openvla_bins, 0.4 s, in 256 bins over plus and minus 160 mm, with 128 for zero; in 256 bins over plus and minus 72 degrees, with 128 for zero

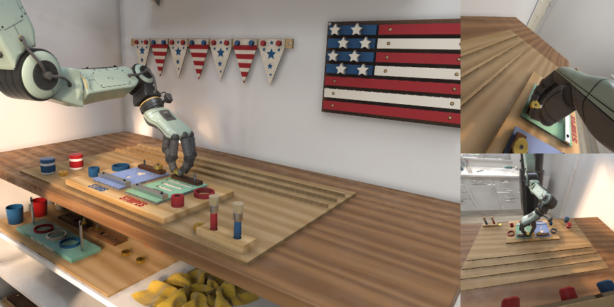R -140 36 1121, 2 97 24, 77 14 -62, 18, tips 19 38 148, 30 73 149, 8 75 150, -13 52 67. Base. Camera 380, 2 -97 -24

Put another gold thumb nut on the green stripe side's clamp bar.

128 128 128 127 184 143 7 128 128 128 128 128 128 128 128 128 128 128 128 128 128 128
